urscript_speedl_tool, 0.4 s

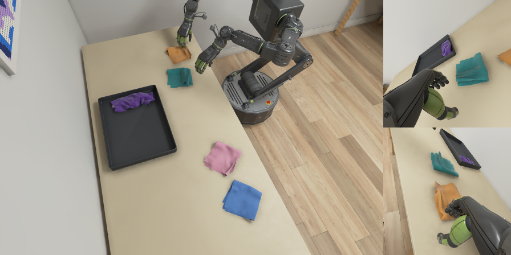R -25 1028 1295, 5 100 4, -51 6 -86, 55, tips 15 12 124, 21 82 125, 4 82 125, -13 83 122, -28 85 109. L 74 937 976, -5 100 -2, 86 5 50, 64, tips 15 -7 125, 21 -86 125, 4 -87 125, -13 -87 122, -27 -89 109. Base. Camera 1835, 0 85 52, 100 0 0

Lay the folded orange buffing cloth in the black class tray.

speedl(in_tool([0.000, 0.000, 0.017, 0.00, 0.00, 0.00]), a=5) # right
rq_move(109) # right
set_thumb([0.000, 0.000, 0.000]) # right
set_index([0.000, 0.000, 0.000]) # right
set_middle([0.000, 0.000, 0.000]) # right
set_ring([0.000, 0.000, 0.000]) # right
set_little([0.000, 0.000, 0.000]) # right
speedl(in_tool([0.000, 0.000, 0.000, 0.00, 0.00, 0.00]), a=5) # left
rq_move(85) # left
set_thumb([0.000, 0.000, 0.000]) # left
set_index([0.000, 0.000, 0.000]) # left
set_middle([0.000, 0.000, 0.000]) # left
set_ring([0.000, 0.000, 0.000]) # left
set_little([0.000, 0.000, 0.000]) # left
set_base([0.000, 0.000, 0.000])
